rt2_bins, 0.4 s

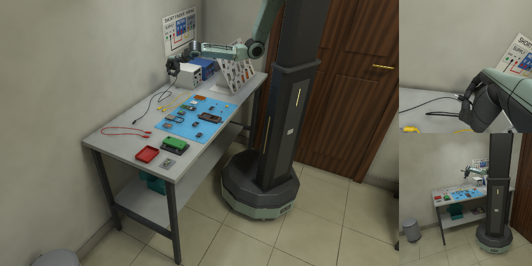R 394 498 986, 17 26 -95, 98 6 19, 0, tips 22 45 128, 25 69 131, 8 54 76, -13 52 68. Base. Camera -1042 1133 1668, 70 -41 -59, -51 -86 -1

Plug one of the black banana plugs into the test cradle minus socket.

0 166 57 135 131 133 82 255 128 128 128 128 128 128 128 128 128 128 128 128 128 128 128
